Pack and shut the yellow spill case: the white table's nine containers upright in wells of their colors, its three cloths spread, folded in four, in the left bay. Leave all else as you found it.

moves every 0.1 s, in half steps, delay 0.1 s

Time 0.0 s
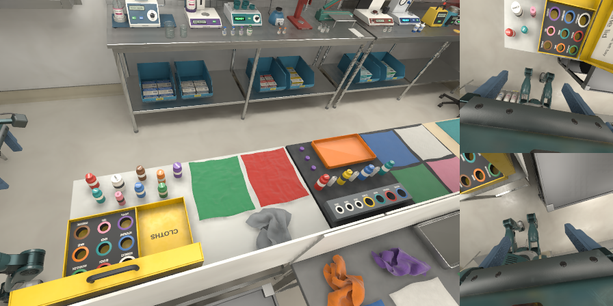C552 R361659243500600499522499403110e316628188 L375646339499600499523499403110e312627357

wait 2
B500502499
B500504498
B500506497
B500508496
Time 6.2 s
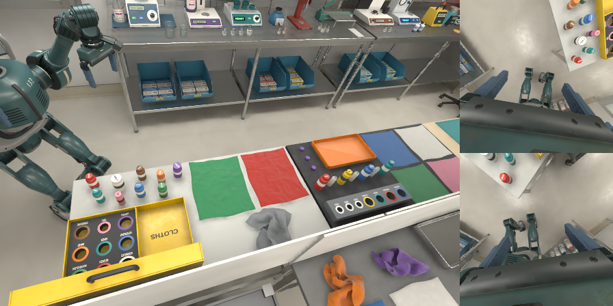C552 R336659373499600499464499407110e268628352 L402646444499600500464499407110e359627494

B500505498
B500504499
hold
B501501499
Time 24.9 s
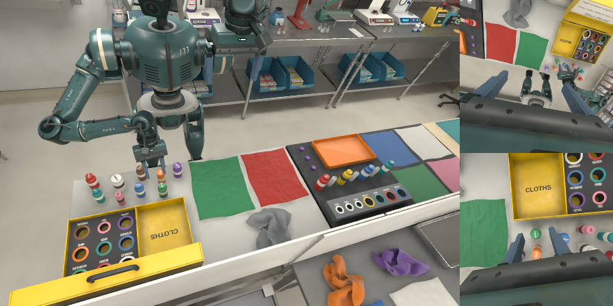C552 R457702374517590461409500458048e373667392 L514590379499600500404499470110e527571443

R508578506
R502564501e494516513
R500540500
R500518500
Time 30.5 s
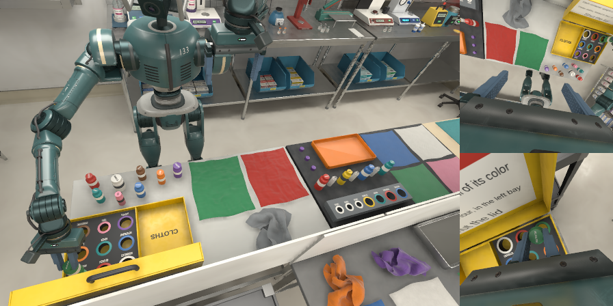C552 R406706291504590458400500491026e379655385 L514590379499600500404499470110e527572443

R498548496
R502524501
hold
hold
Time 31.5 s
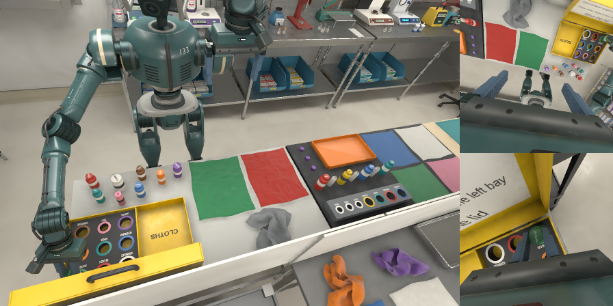C552 R405716289504590457400500491026e384658384 L514590379499600501404499470110e527572443

hold
R500502500
R500506500
R500510500
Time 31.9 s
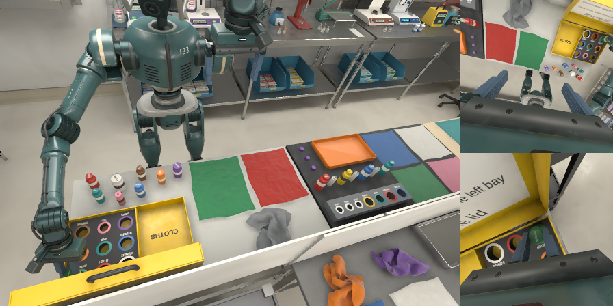C552 R404716289504590457400500491026e383658385 L514590379499600501404499470110e527572443

R499512502
R500498500
hold
hold
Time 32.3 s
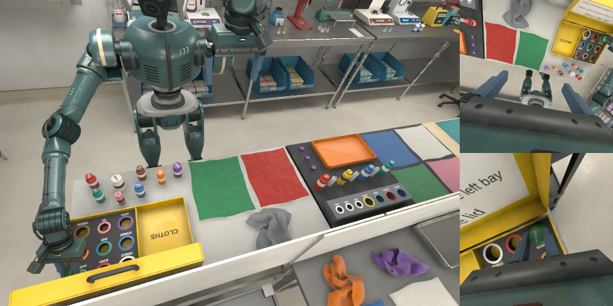C552 R404717289504590457400500491026e384658385 L514590379499600501404499470110e527572443

hold
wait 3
R499498502
hold
hold
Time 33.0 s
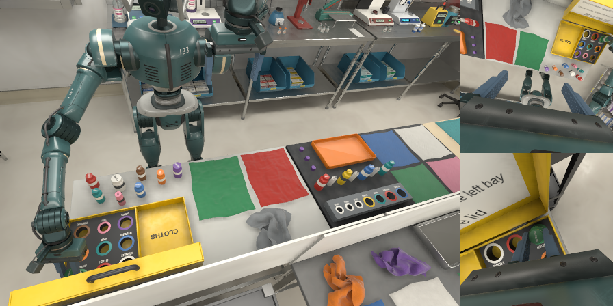C552 R404717289504590457400500491026e383658385 L514590379499600500404499470110e527572443

R500502500
R500504500
R500508500
R500510500
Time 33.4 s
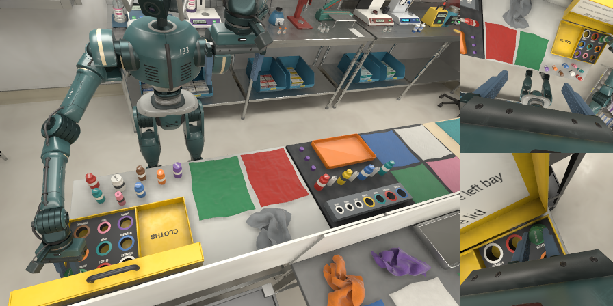C552 R404717289504590457400500491026e383658385 L514590379499600500404499470110e527572443

R500510500
R500510500
R500510500
R502512501
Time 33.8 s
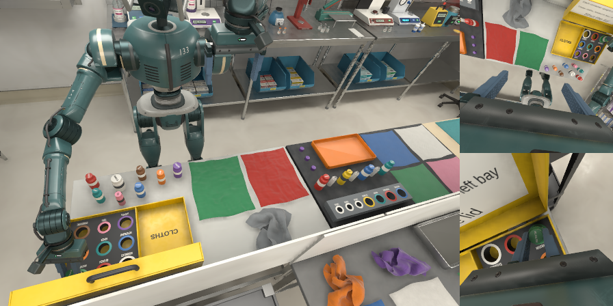C552 R404719289504590457400500491026e384659385 L514590379499600501404499470110e527572443

R502512501
R500510500
R498510499
R500510500
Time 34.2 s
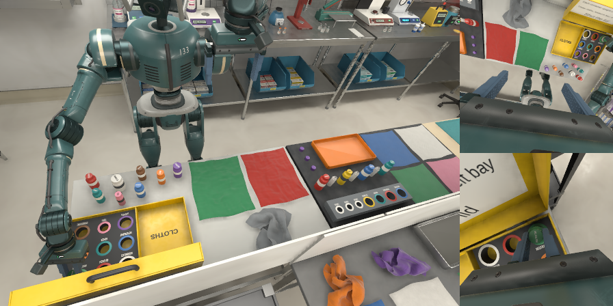C552 R404722289504590457400500491026e385660385 L514590379499600500404499470110e527572443

R500508500
R500500500
hold
hold
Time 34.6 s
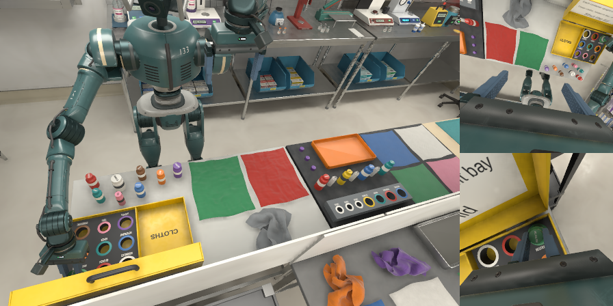C552 R404723289504590457400500491026e386660385 L514590379499600500404499470110e527572443

hold
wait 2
R500500500500500500516
hold
hold
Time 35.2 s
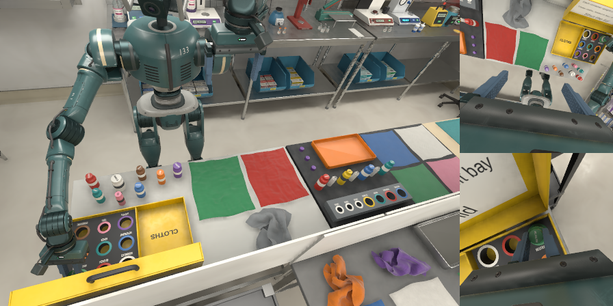C552 R404723289504590457400500491029e386660385 L514590379499600500404499470110e527572443

hold
hold
hold
R500480500
R499458502
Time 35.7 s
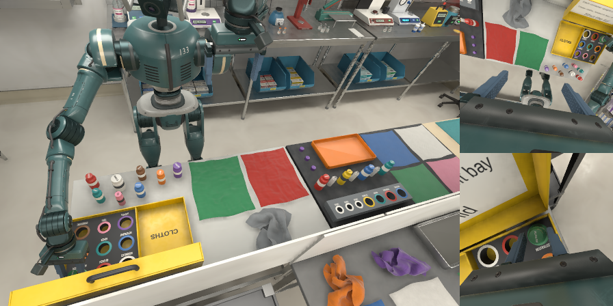C552 R404723289504590457400500491042e386660385 L514590379499600500404499470110e527572443

R497436510
R493428523500498500510
R489448541500492500500
R486476559500486500500
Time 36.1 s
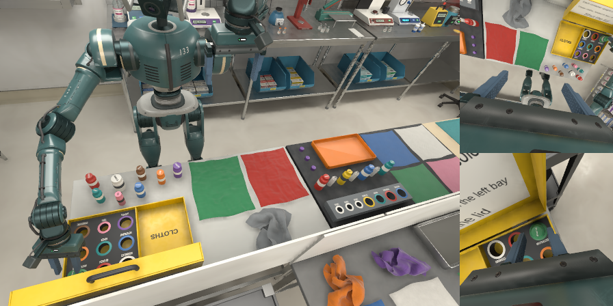C552 R403710292504590457400500491047e377658386 L514590379499600501404499470110e527572443

R484494575500482500500
R482498587500482500500
R481500591501482498500e412490557
R481500591501482498500e421480556
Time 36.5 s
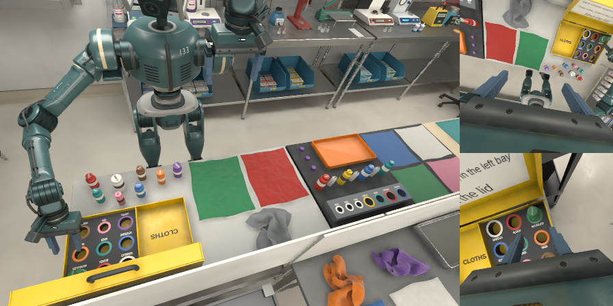C552 R400707307508590457402499479052e359659396 L514590379499600501404499470110e527572443

R482502589501482498500e428476557
R482500589500482500500
R481500591500484500500
R479500590501484498500
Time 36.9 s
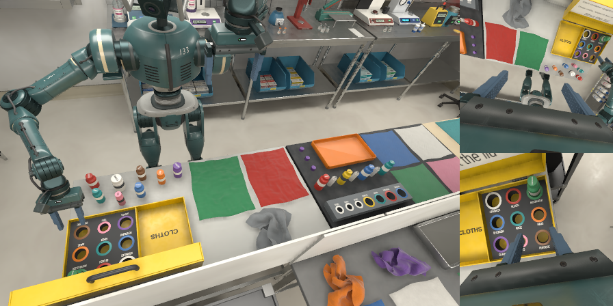C552 R396707326514590459406499467052e342654408 L514590379499600501404499470110e527572443

R480500588501482498500
R482500589501482498500
R481500591503482500500
R481500591503482500500
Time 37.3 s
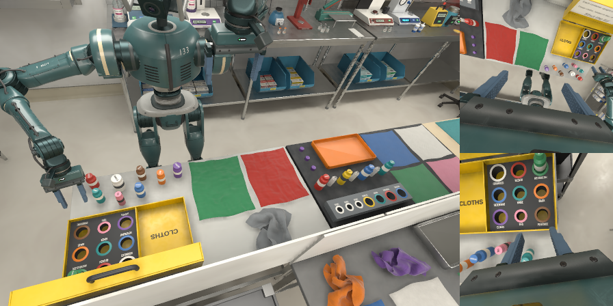C552 R392707346519590461411499455052e331643421 L514590379499600501404499470110e527572443

R480500588500482500500
R482500587500482500500
R484500581501480498500
R486504572501480498500
